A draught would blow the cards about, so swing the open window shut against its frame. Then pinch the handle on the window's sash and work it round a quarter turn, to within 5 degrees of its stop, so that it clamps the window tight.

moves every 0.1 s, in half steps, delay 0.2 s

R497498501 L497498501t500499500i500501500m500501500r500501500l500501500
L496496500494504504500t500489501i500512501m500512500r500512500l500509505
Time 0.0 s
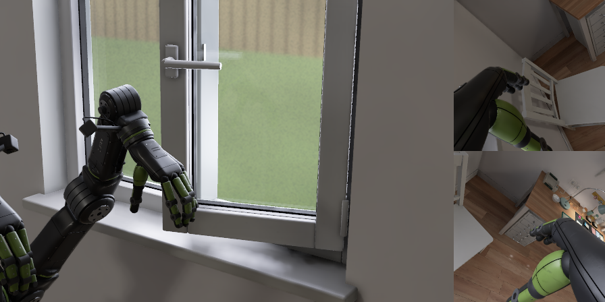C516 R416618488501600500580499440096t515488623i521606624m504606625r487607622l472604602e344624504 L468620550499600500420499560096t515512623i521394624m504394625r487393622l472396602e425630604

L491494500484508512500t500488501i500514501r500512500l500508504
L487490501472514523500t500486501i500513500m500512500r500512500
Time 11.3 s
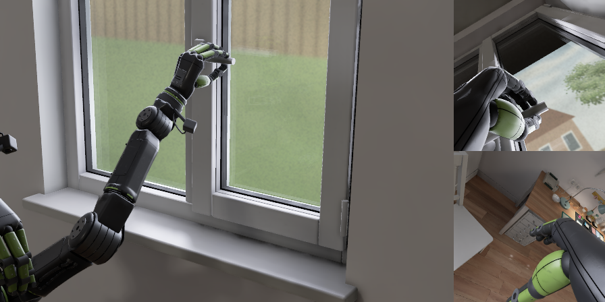C516 R415618487501600500580499440096t515488623i521606624m504606625r487607622l472604602e344624504 L498562649577486562498597523012t516467623i520439626m504440627r487441621l472444609e431645584

L497540523518500532500
L494540524518500532500e501494512
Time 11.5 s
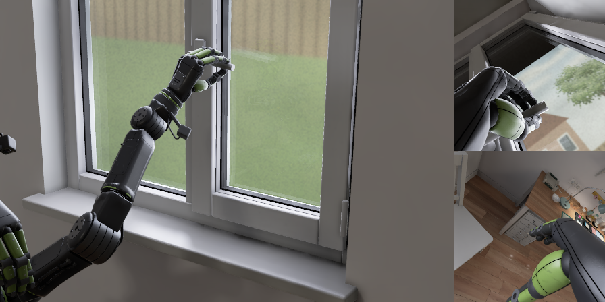C516 R416618487501600500580499440096t515488623i521606624m504606625r487607622l472604602e344624504 L498567650578491562485593534012t516467624i520439626m503440627r487441621l472444609e430644584

L493540525520498533500e513504519
L490540526520498533500e518504523
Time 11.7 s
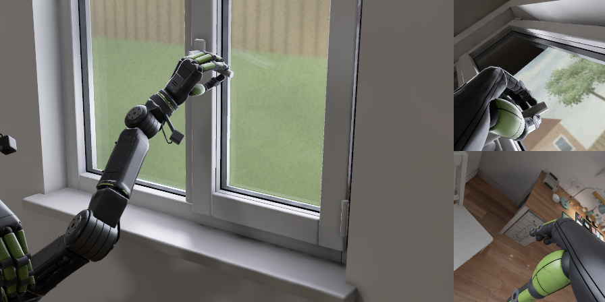C516 R415618487501600500580499440096t515488623i521606624m504606625r487607622l472604602e344624504 L497569650579493561478589539012t516467624i520439626m503440627r487441621l472444609e430643585

L487538529518498532500e510496522
L484536530518498532500
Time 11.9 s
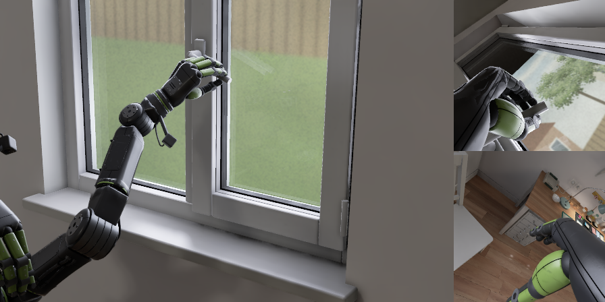C516 R416618487501600500580499440096t515488623i521606624m504606625r487607622l472604602e344625504 L496572651580497560468583546012t516467624i520439626m503440627r487441621l472444609e431643587

L482534531518498532500t499487496i500516494m501511495
L482530531518498532500
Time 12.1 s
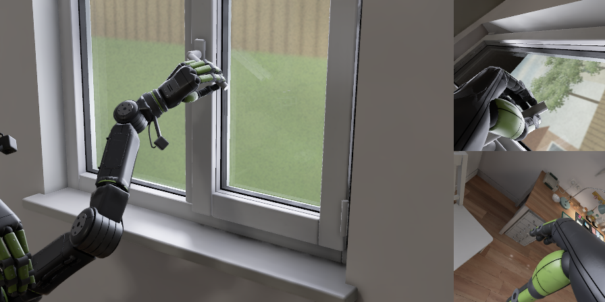C516 R416618487501600500580499440096t515488623i521606624m504606625r487607622l472604602e344624504 L494575652580501560459575552012t516467624i520439626m503440627r487441621l472444609e431642589

L479528532518498532500
L476528533520496533500
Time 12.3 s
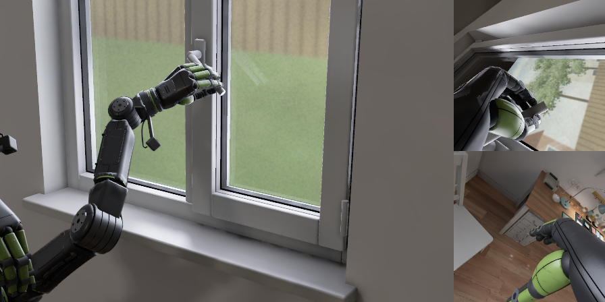C516 R416618487501600500580499440096t515488623i521606624m504606625r487607622l472604602e344624504 L492578653579506561451565558012t515467624i520440626m503440627r487441621l472444609e431640591

L474524534520496533500
L474522534518498532500
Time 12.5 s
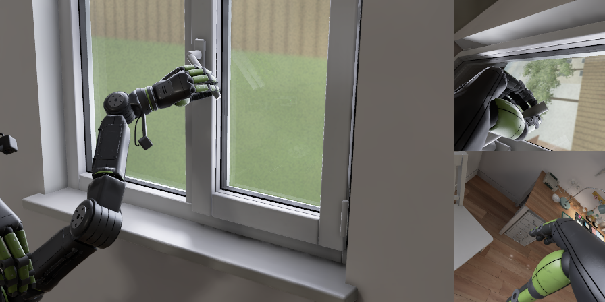C516 R416618487501600500580499440096t515488623i521606624m504606625r487607622l472604602e344624504 L490580655578510561444554563012t515467624i520440626m504440626r487441621l472444609e430638594

L471520535518498532500
L468518536518498532500
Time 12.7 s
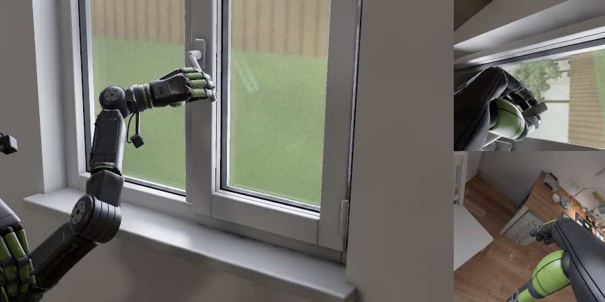C516 R416618487501600500580499440096t515488623i521606624m504606625r487607622l472604602e344624504 L487583657576514563437539567012t515467624i520440626m504440626r487441621l472444609e429636597

L469514534519498530500e485478528
L472512533518496528500
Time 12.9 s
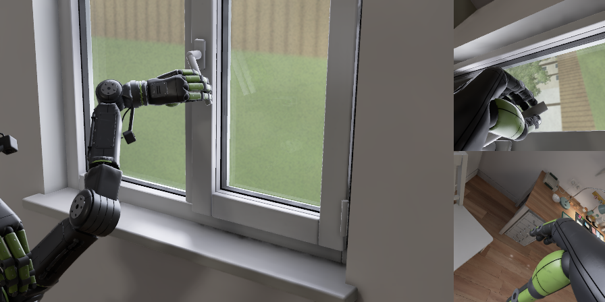C516 R416618487501600500580499440096t515488623i521606624m504606625r487607622l472604602e344624504 L485584658575517564434530569012t515467624i520440626m504440626r487441621l472444609e428634600

L473508532514496524500
L475506531511498520500
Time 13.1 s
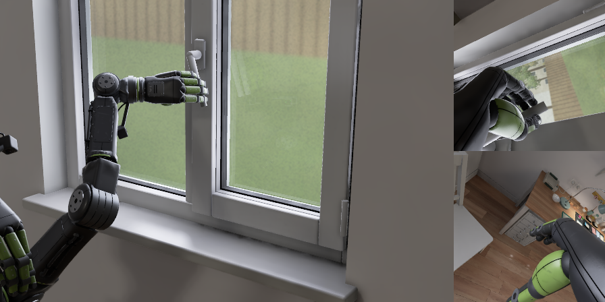C516 R416618487501600500580499440096t515488623i521606624m504606625r487607622l472604602e343624504 L483585660573520565432517571012t515467624i520440626m504440626r487441621l472444609e426631603

L479506528510498517500t498487495m501511495
L481504527507496514500
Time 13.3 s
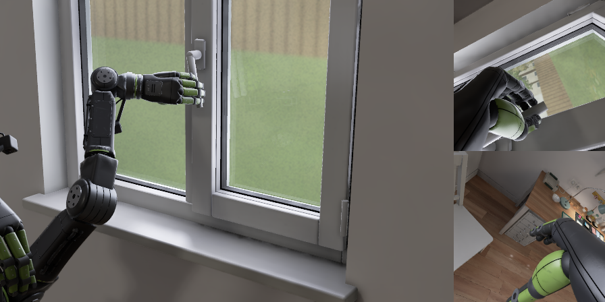C516 R416618487501600500580499440096t515488623i521606624m504606625r487607622l472604602e343624504 L481585661571522567431508572012t515467624i520440626m504440626r487441621l472445609e425630605

L482504525506496511500
L482504525507498510500
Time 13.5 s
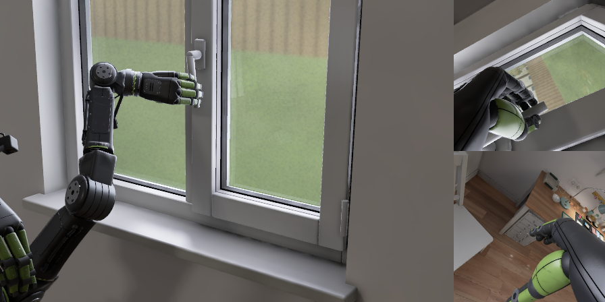C516 R416618487501600500580499440096t515488623i521606624m504606625r487607622l472604602e343624504 L480586662570524567431501572012t515467624i520440626m504441626r487441621l472445609e424629607

L482502525507498510500
L482502525504496511500
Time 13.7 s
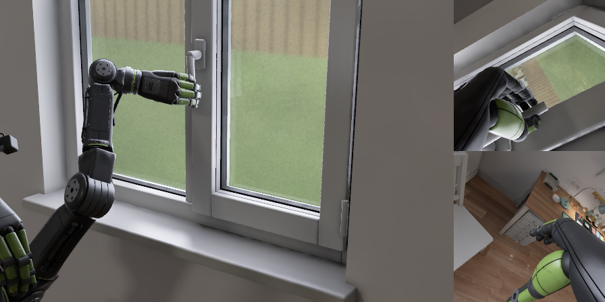C516 R416618487501600500580499440096t515488623i521606624m504606625r487607622l472604602e343624504 L478586663569524568431496572012t515467624i520440626m504441626r487441621l472445609e424628608

L482502525504496511500
L482502525505498509500i500514495
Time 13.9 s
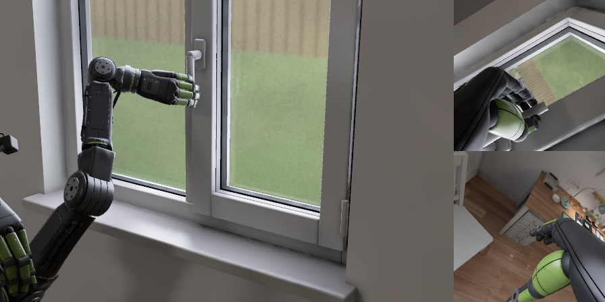C516 R416618487500600500580499440096t515488623i521606624m504606625r487607622l472604602e343624504 L477586664568525569431491572012t515467624i520440626m504441626r487441621l472445609e423627609

L481500527507496510500
L479500528505496509500t502485495i500514495m501509496
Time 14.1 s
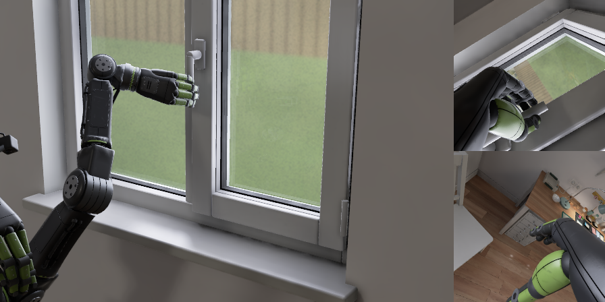C516 R416618487500600500580500440096t515488623i521606624m504606625r487607622l472604602e343624504 L477586664568526569431488572012t515467623i520439626m504440626r487441621l473445609e422627611

L479502528502496505500
Lm501510496
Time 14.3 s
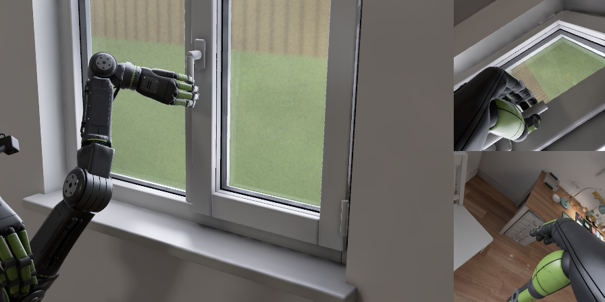C516 R416618487500600500580500440096t515488623i521606624m504606625r487607622l472604602e343624504 L477585664567526570432484571012t516466623i521438626m504440626r487441621l473445609e421626612

hold
Lt500489496
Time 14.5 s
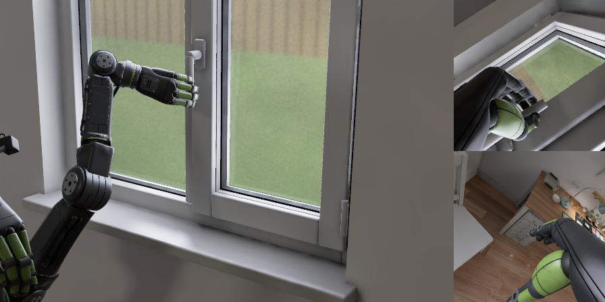C516 R416618487500600500580500440096t515488623i521606624m504606625r487607622l472604602e343624504 L477585664567526570432482571011t517463623i521436627m504438627r487440622l473445609e421626612

L485504524t500492497i500513496m500509497r500502499
L489504519492496492500t500497499i500504499m500503499r500501500
L496504514487496485500t500501500i500499500m500499500r500499500l500499500
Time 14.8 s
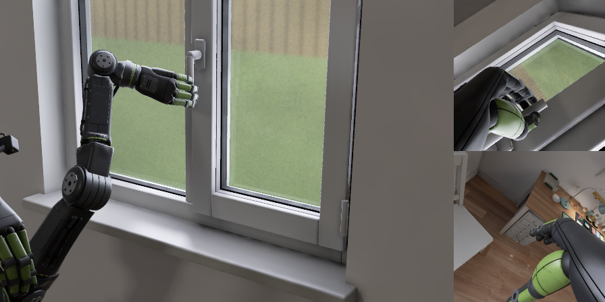C516 R416618487500600500580500440096t515488623i521606624m504606625r487607622l472604602e343624504 L477585664567526570432482571011t516463623i521435627m504438627r487440622l473445609e421626612

L499504508487496485500t500504500i500497499m501498499r500498500l500498500
L499504502489496486500t500506500i500496499m501496499r500496499l500497500
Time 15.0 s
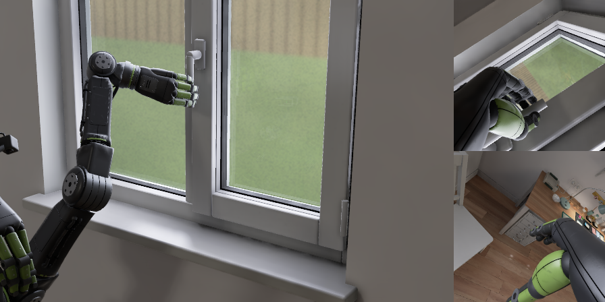C516 R416618488501600500580499440096t515488623i521606624m504606625r487607622l472604602e343624504 L476585664568525569431490572014t516464623i521434627m503435628r487437622l472442610e422627611

L493500492492498490500t500518501i500485498m501489498r500489499l501478499
L483496479t499523502i500481499m501482498r500481499l502470498
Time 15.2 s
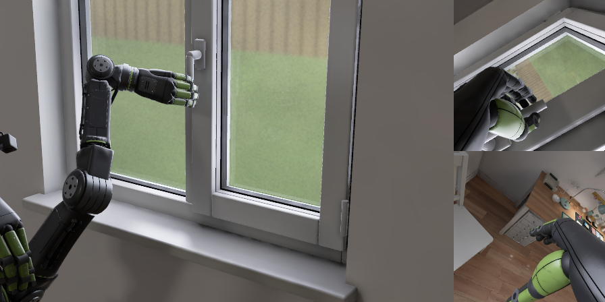C516 R416618488501600500580499440096t515488623i521606624m504606625r487607622l472604602e343624504 L476586664568524569430496571021t516468623i521431626m504432627r487434622l472438610e423628608

L475494467497500497500i500487499m500483498r501485500l502478499
L469492462t499510500i500495500m500491499r501489500l500493499
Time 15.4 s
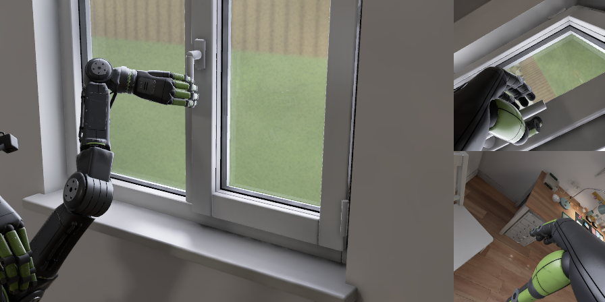C516 R416618488500600499580499440096t515488623i521606624m504606625r487607622l472604602e344624504 L475586663569525568430498571043t516480624i521420625m504424626r487425622l473421610e423628606

L463490461t500504500r500496500l499500500
L462490463t500502500e482496472
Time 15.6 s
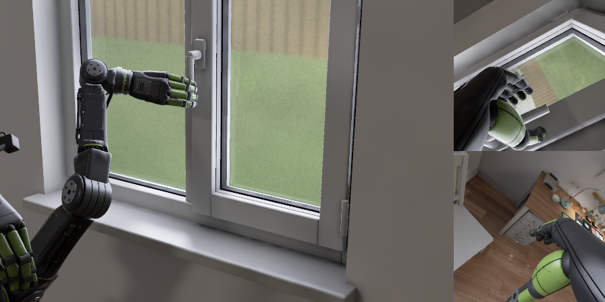C516 R416618488500600500580499440096t515488623i521606624m504606625r487607622l472604602e344624504 L471585658569524568430499571059t515489624i521415625m504415625r488416622l473413609e423629603

L470492474i500501500m500501500
L478494486
